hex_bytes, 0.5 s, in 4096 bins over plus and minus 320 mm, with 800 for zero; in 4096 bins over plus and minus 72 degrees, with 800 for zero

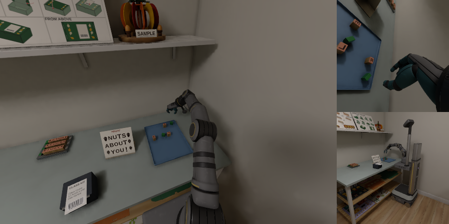R 27 544 690, 6 95 30, -98 0 21, 18, tips 12 18 104, 13 61 105, 5 37 62. Base. Camera 676, 0 62 79, 100 0 0

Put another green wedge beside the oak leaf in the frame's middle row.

8707FE95F800800800C56800800800800800800800800800800800800
